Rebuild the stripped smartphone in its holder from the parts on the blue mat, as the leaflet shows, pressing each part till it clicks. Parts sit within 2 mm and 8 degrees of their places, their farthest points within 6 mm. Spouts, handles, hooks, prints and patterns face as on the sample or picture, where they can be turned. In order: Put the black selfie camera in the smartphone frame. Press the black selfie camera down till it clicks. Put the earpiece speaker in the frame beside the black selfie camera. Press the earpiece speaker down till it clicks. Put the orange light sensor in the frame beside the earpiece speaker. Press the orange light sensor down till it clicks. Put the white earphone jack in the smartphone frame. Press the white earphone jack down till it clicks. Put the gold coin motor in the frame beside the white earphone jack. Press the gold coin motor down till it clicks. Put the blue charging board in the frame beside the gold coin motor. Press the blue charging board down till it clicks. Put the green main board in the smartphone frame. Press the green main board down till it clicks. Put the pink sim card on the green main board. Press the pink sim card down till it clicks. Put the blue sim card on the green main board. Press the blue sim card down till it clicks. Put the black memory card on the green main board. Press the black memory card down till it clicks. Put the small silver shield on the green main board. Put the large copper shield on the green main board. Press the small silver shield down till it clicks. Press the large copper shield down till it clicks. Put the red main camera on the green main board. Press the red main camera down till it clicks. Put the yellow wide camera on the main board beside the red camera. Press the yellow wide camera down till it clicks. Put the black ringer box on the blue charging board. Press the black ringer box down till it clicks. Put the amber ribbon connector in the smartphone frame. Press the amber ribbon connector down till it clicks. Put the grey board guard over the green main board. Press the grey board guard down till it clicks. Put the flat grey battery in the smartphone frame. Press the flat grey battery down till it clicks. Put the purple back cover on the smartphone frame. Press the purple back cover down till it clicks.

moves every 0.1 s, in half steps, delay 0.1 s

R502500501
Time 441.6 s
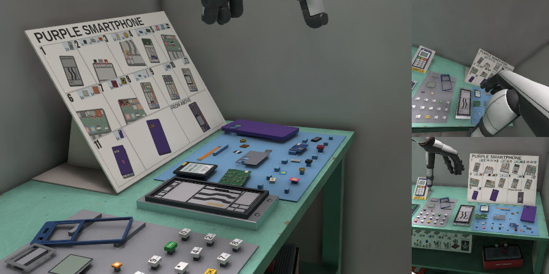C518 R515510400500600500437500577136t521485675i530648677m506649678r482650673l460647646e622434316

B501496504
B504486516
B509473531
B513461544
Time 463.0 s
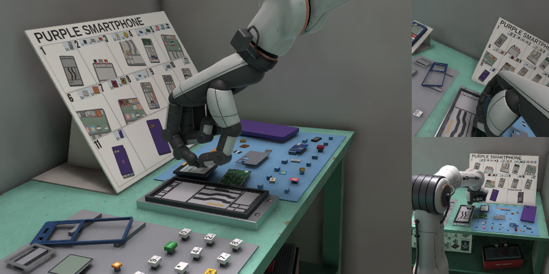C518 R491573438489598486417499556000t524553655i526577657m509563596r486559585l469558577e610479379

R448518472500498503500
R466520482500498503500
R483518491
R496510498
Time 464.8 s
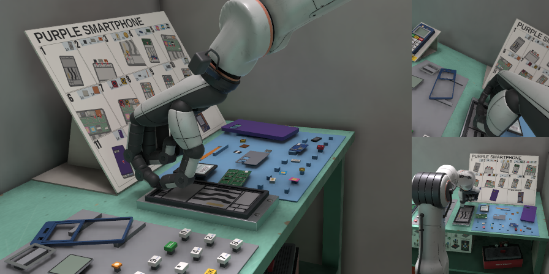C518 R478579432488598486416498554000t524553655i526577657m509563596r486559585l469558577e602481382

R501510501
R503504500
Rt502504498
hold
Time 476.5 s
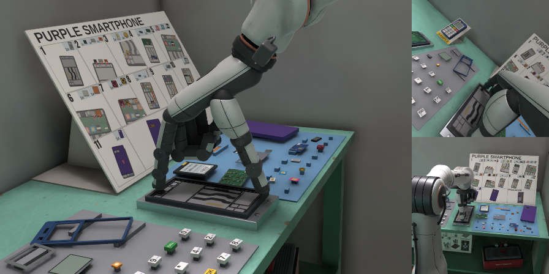C518 R497573426505600499404505529100t521484675i522648676m508562606r486557594l470556584e614478375

R504476507
R503480509
R504490507
R504496504
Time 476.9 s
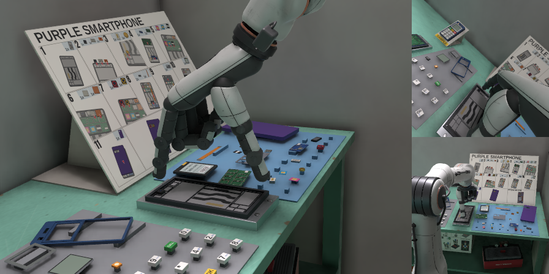C518 R497569428505600499404505529100t521484675i522648676m508562606r486557594l470556584e615478375

hold
hold
Rt500504501i500496501
hold
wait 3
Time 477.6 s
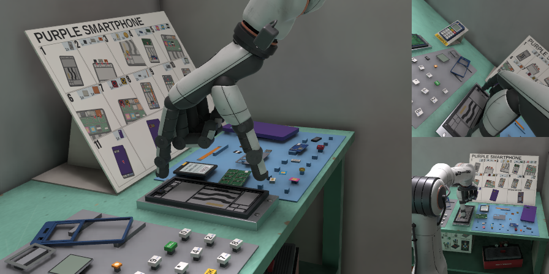C518 R497569428505600499404505529094t522488676i522644677m508562606r486557594l470556584e615478375

hold
R499498501t500507500i500491501
R496498504t500513500i500485501
R493498504497500500500t500513500i500486500
R491498505t500512500i500488500
R491498505497500503500t500513500i500488500
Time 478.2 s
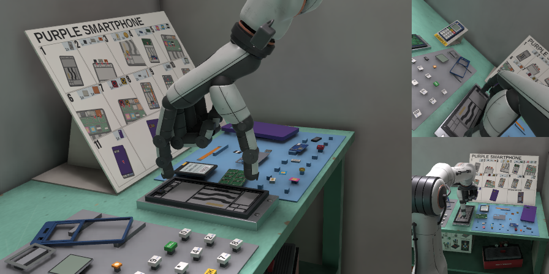C518 R496569428505600499404505529075t522500676i522630678m508562606r486557594l470556584e614478376

R493498504t500514500i500487500
R493498504497500503500t500512500i500488497
R491498503497500503500t500510498i500488489
R491500503497500503500t500509492i501488481
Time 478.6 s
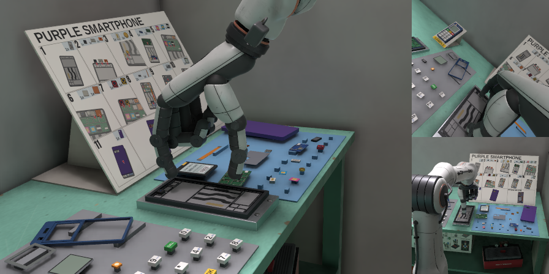C518 R494569429503600496404504529049t522517676i522613676m508562606r486557594l470556584e611478378

R491500503497500503500t500510485i502489482
R493498504497500503500t500507486i502490490
R493498504t500503492i501490497
R491498503497500503500t501506492i501489500
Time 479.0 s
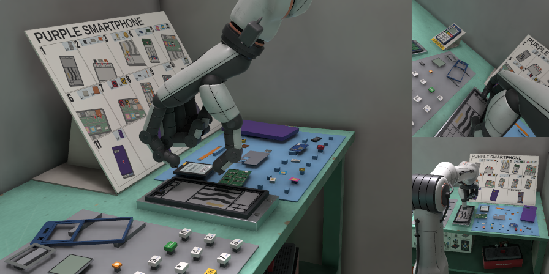C518 R492569430502600494404504528031t522528663i524599657m508562606r486557594l470556584e610479378

R490498504497500503500t502511494i501488500
R491498505498500504500t502511495i501494500
R493500504497500503500t502508498i501494499
R493498504497500503500t501505499
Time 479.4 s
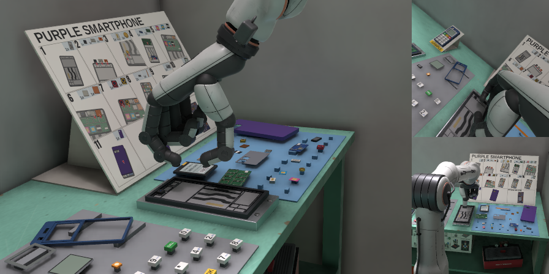C518 R489569431500600493404502528015t524538655i525587657m508562605r486557594l470556584e608479380

R493498504497500503500t500508500
R493498504497500503500t500499499i500498499
R491500503t500505497i501491496m500500497r499500497l500500498
R491498503497500503500t500502500i500499500m501500500r499500500l500500501
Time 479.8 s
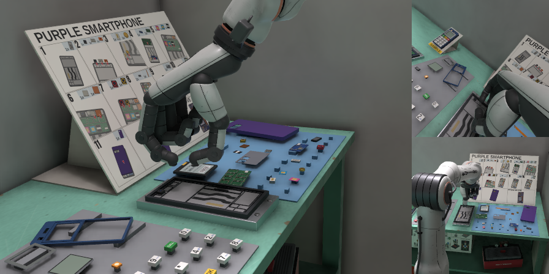C518 R487569432499599490404501528007t524544654i526584656m508562605r486557594l470556584e606480381

R491498503t500505501m500500501l500500501
R493498504497500503500t500500501i499503501l500500501
R491500503497500503500t501507497i501493497m500500498r500500498l500500498
R493500504497502503500t500502500i500501500m500501500r501500500l501500500
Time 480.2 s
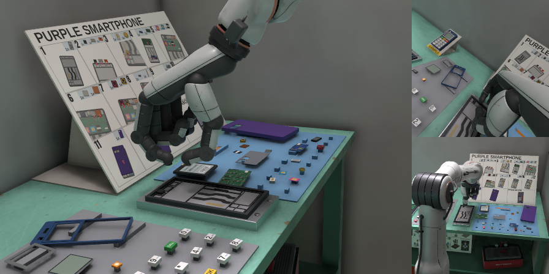C518 R485569432497599488404501528003t525548654i526582656m509561605r486557594l470556585e604481383

R493498504497502503500t500504499i500498499m500500499r500500499l501500499
R493498504497500503500t499498502i499505502m500500502r500500502l501500501
R491500503497500503500m500500501r500500501l500500501
R491500503497500503500m499500501
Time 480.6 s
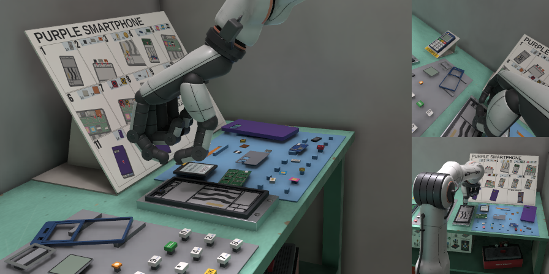C518 R483569433496599486404500529000t525551653i526581655m509562605r486557593l470556584e603481384

R493500504498500504500
R493500504
R494500503499500501500
R491500503497500503500i501500500
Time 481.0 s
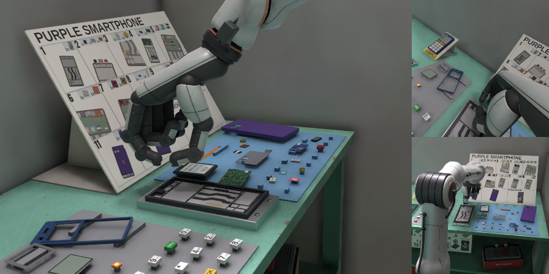C518 R480570434494599485404498528001t524550654i526584656m508562606r486557594l470555585e601482385

R493502504
R494504503
R497504500
R500502500
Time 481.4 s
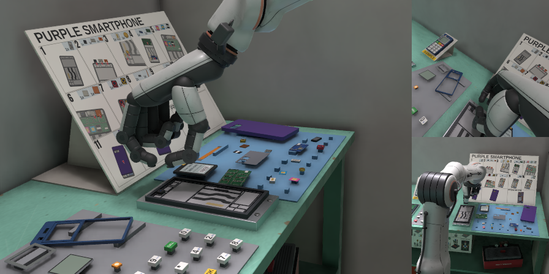C518 R478571434493598483404498528002t524549655i527584656m508562605r486557594l470555585e600483386

hold
Ri499500500m501500500
hold
hold
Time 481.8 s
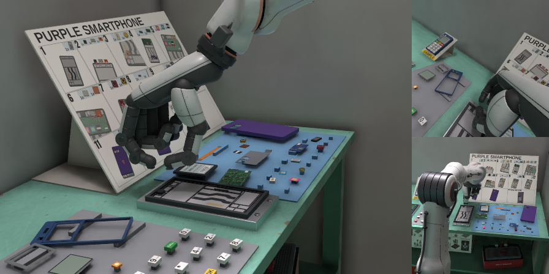C518 R478571434493598483404498528002t524549655i526584656m509562605r486557594l470555585e600483386

R500510494t500505500i500495500
R500522492
R500532489
R502532490t500503500i500495500
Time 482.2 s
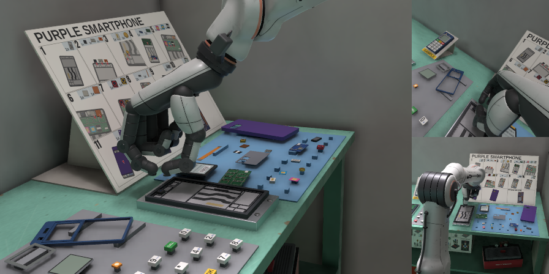C518 R478575433493598483404498529000t524554655i526580657m509562605r486557594l470555585e599483386

R502522496t500503500
R501512499t500503500i501495500
R501508499t500504500
R501506499t500502499i500497499l500500499
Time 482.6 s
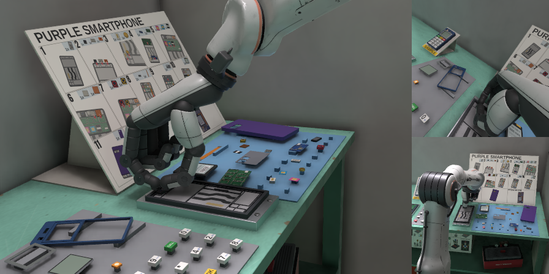C518 R478580432493598483404498528000t524556655i526576657m509561605r486557594l470555585e598483387

R503508500t501509496i501491495m500500497r500501497l500500497
R503514500t502516491i503483490m500499495r500500496l501500496
R503522500t504521488i505479487r500500496l501501496
R503530500i504480487m500500495r500500496l501501496
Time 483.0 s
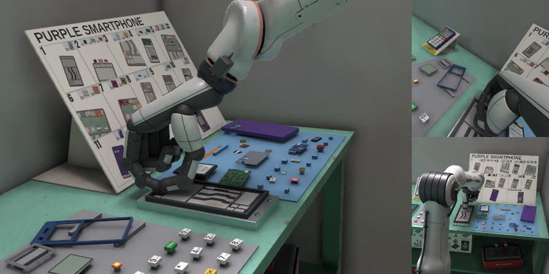C518 R478581433492598484404497529000t524558653i527574656m509561602r486557591l470556582e598483387

R504530499m500500495r500500496l501501496
Ri504482489r500500496
Rt503519491m500500496r499501496l500501497
Rm500500496r499501496l500501497
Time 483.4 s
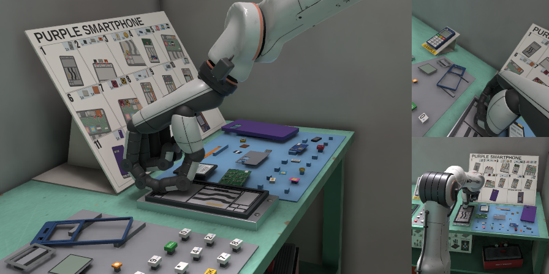C518 R477581433491598484404496529000t524559652i527573654m509561596r486557585l470557577e597483387

R503524497m500500496r500501496l500501497
R504506496m500501496r500501496l500501497
R507486496499500499500i504482490m500501498r500501498
R520464506499510499500t502512494i502488493m500500502r500500502l501500501
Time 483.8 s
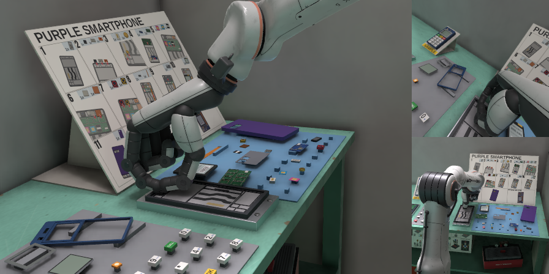C518 R478581432492598483404497529000t524559653i527573655m510562591r486558581l469558573e598483387

R535450516500522500500t501500499i500500498m500497506r500499508l502496504
R546460522501530501500t500492502i497509501m499500513r500499507l501498506
R548480524503534500500t499491502i494511501m499502511l500499505
R545492524501534499500m499502508r500500503l500499504
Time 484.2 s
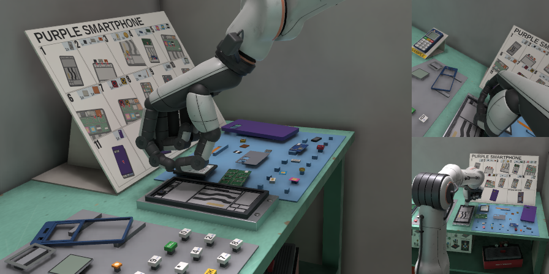C518 R485573436489598485411497545000t525555654i527578656m509560600r486557588l470556578e605480382

R545494524503536497500i499503500r500500503l500500502
R543496522503536497500m500500501l500500502
R542498521501534499500r499500503l500500503
R543500522501534499500r499500503
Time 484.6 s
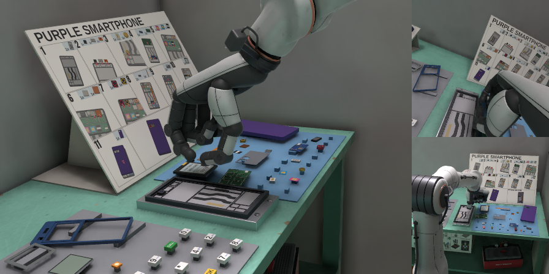C518 R494572441485598489426497567002t524550655i526584656m509562605r486557591l470556581e613478377

R543500522503536497500l501500503
R543498522503536497500r500500501
R543498522503536497500
R541498522503536497500
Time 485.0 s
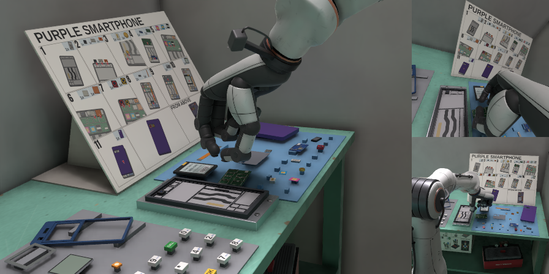C518 R503572446483598493447497585002t524550655i526584656m509562605r486557594l470555585e618477374

R541500522503536497500
R542498524503536497500
R543500522501536499500
R542500521501536499500
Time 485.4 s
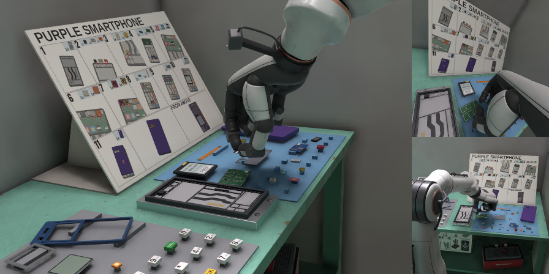C518 R514572452482598499475496597002t524550655i526584656m509562605r486557594l470555585e622477372

R541498522504536499500
R539498524504536499500
R541500522501536499500
R541500522501536499500
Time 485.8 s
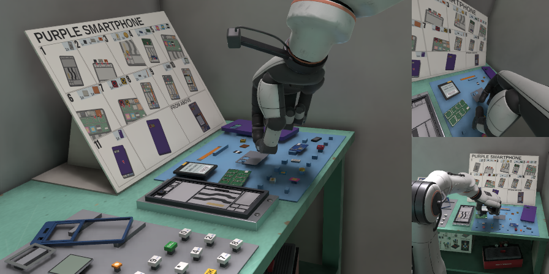C518 R521572456482598505499495600002t524550655i526584656m509562605r486557594l470555585e622477371

R541500522503536497500
R541500522503536497500m499500500
R541502522501536499500
R542504524501538499500i501500500
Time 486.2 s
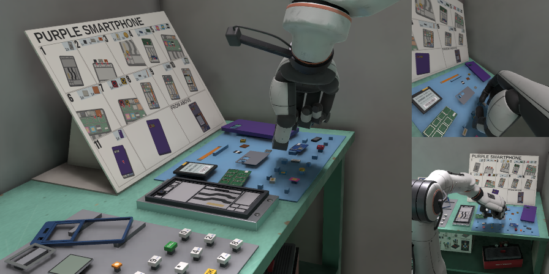C518 R531572462484598511529494596002t524550655i526584656m508562605r486557594l470555585e620477372

R542506524501536499500
R542512524501532499500
R541518522501526499500
R527520516501516499500
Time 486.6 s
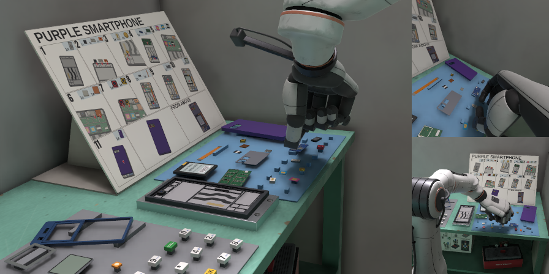C518 R539575467487598515549493587002t524550655i527584656m508562605r486557594l470555585e618477374

R513516507
hold
R503502500500502500500
hold
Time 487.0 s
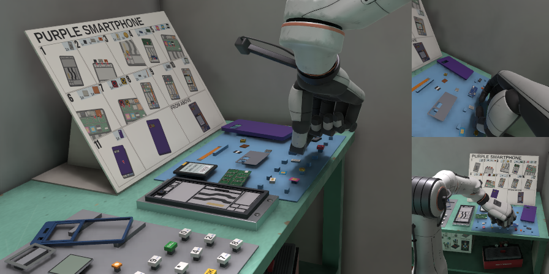C518 R542577468488598516553493585002t524550655i527584656m508562605r486557594l470555585e616478376

R500500500500500500500i499500500m501500500
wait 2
R493506504
R486514508
R486520508
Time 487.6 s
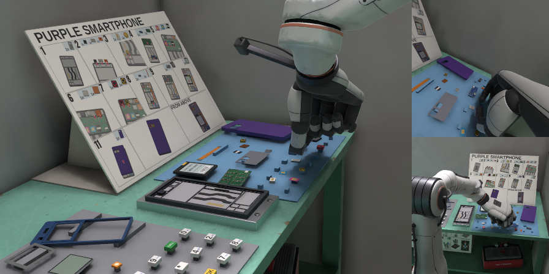C518 R541578469488598516553493585002t524550655i526584656m509562605r486557594l470555585e615478376

R488524508
R494522506
R499516501
R501510499
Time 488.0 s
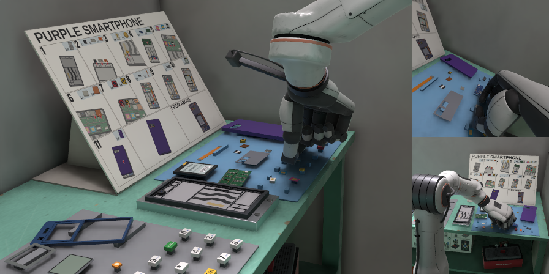C518 R538584470488598516553493584002t524550655i526584656m509562605r486557594l470555585e610479379

R501508499
hold
hold
Rt500503500i500498500
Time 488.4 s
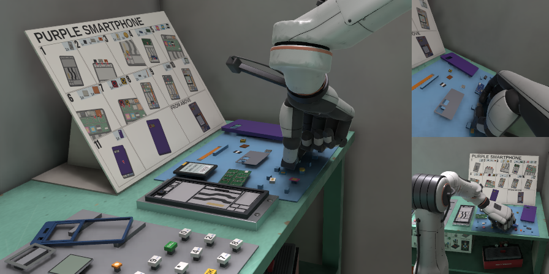C518 R538585470488598516553493585002t524550655i526584656m509562605r486557594l470555585e610479379

Rt500505500i500495500
hold
Rt500504500i500495500
Rt500503500i500495500
Rt500499499i500499499
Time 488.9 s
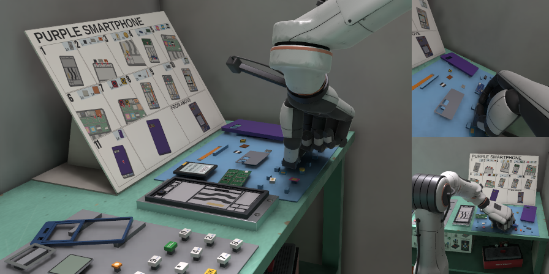C518 R538585470488598516553493585000t524555655i526580657m509562605r486557594l470555585e610479379

Rt501501498i501497498m500500498r500500498l500500498
Rm500500496r500500496l500500496
Rt501503499m500500495r500500496
Rm500500495r500500496l501501496
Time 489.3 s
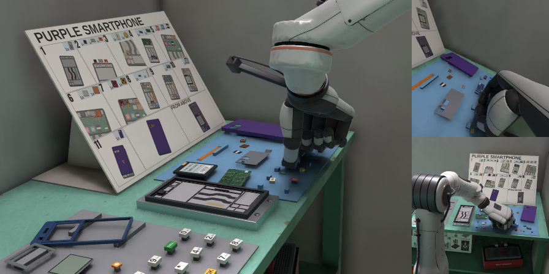C518 R538585470488598516553493585000t524554654i526579657m509562603r486557592l470555583e610479379

Rm500500496r500501496l501501497
Rt500503499m500500496l501501497
hold
Rm500501498r500501498l500501499
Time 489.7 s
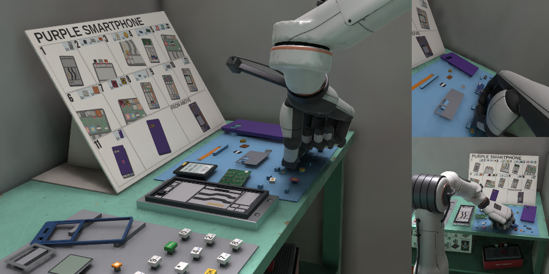C518 R538585470488598516553493585000t525554655i526579657m509562597r486558587l470557578e610479379

R503496500
R503492500
R501488501
R500482500501498501500
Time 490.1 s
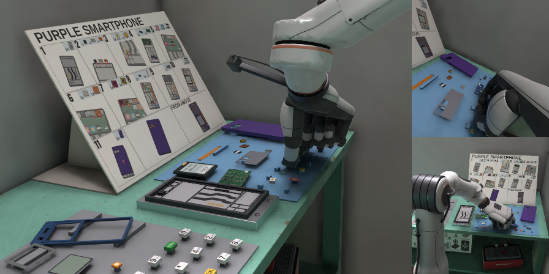C518 R538584470488598516553493585000t524554655i526579657m509563595r486558585l470558577e610479379

R494466497500494500500
R485452493500488500500
R472456485500478500500
R464468479500470500500
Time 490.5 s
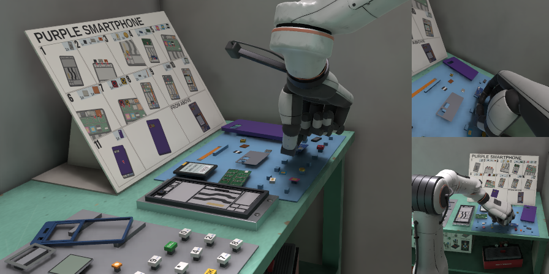C518 R536576469487598515547493588000t524554655i526579657m509563595r486558585l470558577e615478376

R461480476499466499500
R460488475499466499500
R460494475499466501500
R461498476499466501500
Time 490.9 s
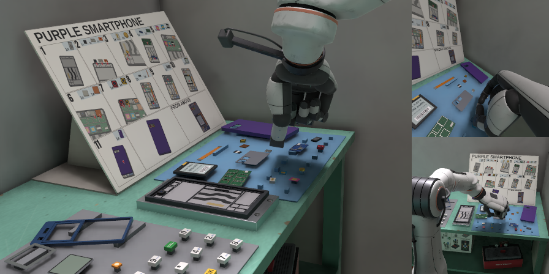C518 R528573465485598512527493596000t524554655i526579657m509563595r486558585l470558577e617478375

R461498476499466501500
R459498478499466501500
R459498478499466501500
R461498476499466501500
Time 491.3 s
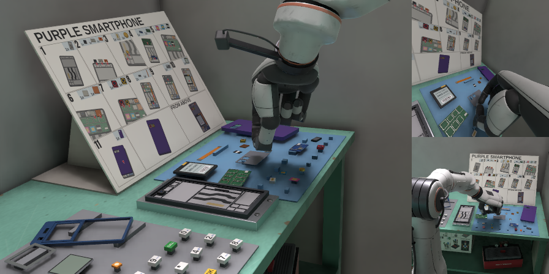C518 R519573460483598507501493600000t524554655i526579657m509563595r486558585l470558577e618477374

R460498475499466501500
R458498476499466501500
R459500478497466503500
R459500478497466503500
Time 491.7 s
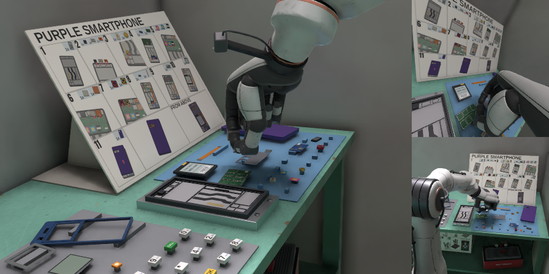C518 R509572454483599502475494597000t524554655i526579657m509563595r486558585l470558577e618477374

R461500476499466501500
R460498475497466500500
R458498476496466501500
R458500479497466503500
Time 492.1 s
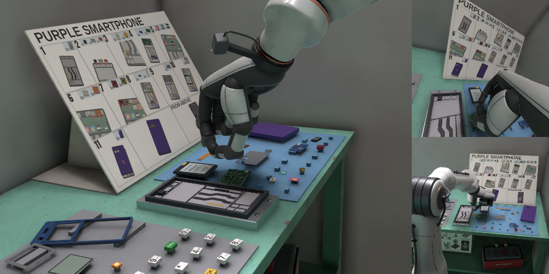C518 R500573448484599496451495587000t524554655i526579657m509563595r486558585l470558577e615478375

R459500478497466503500
R458500476496466501500
R458502476496466501500
R458508476497468503500
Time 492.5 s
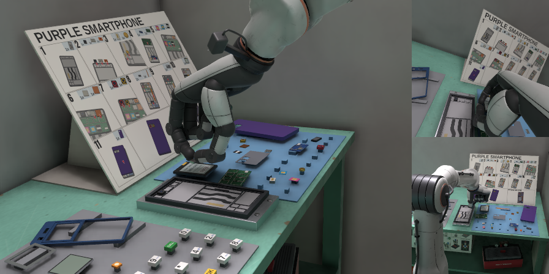C518 R491573443486599491430497571000t524554655i526579657m509563595r486559585l470558577e610479379

R458512476497472503500
R464518479497480503500
R478518485497488503500
R490516493
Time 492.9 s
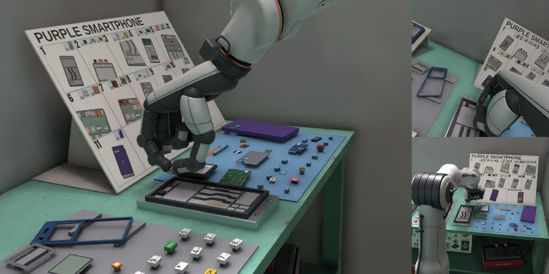C518 R481576438489599487416498554000t524554655i526579657m509563595r486559585l470558577e603481383

hold
R501502499499500501500
hold
hold
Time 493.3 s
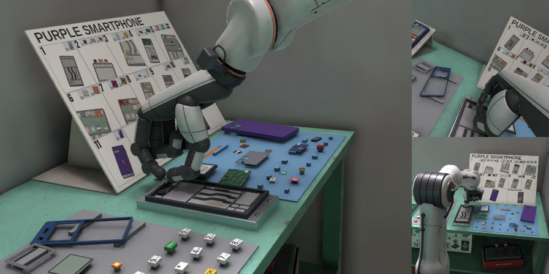C518 R480578437488598486415498553000t524554655i526579657m509563595r486559585l470558577e602481383

hold
R504504499
R504510496500502500500
R503512497
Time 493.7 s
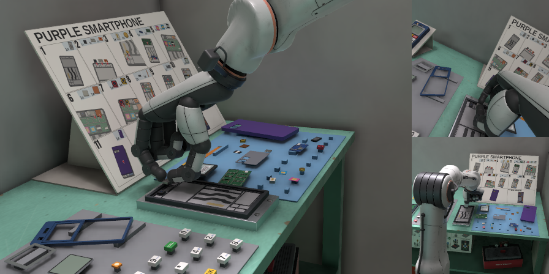C518 R480579437488598486416498554000t524554655i526579657m509563595r486559585l470558577e602481383

R501510499
R503506500
hold
hold
